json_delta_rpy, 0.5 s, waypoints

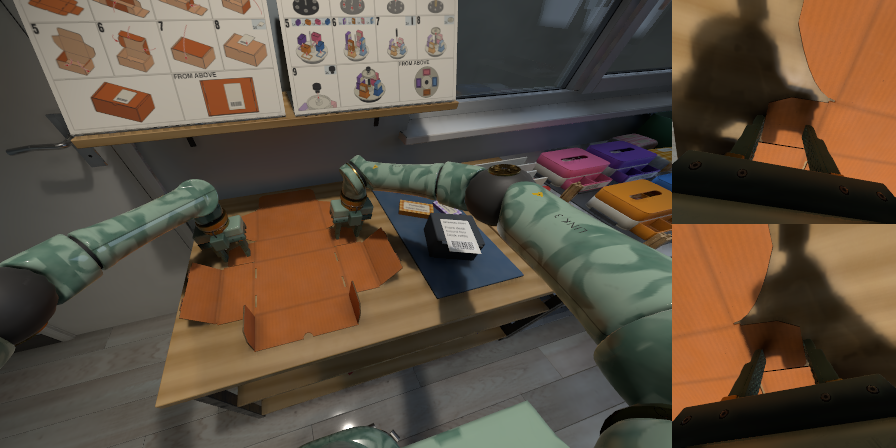R 615 -166 15, 0 9 -100, 0 -100 -9, 52. L 617 160 15, 0 -8 -100, 1 -100 8, 52. Base. Head -14 46. Camera 180 -20 530, 67 -17 -72, -25 -97 0

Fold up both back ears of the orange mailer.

{"right": {"position": {"x": -0.6, "y": 8.6, "z": 21.6}, "rotation": {"roll": 2.4, "pitch": 0.3, "yaw": 0.3}, "grip": 0.45}, "left": {"position": {"x": 0.6, "y": -7.0, "z": 23.4}, "rotation": {"roll": -2.0, "pitch": 0.1, "yaw": 0.0}, "grip": 0.45}}
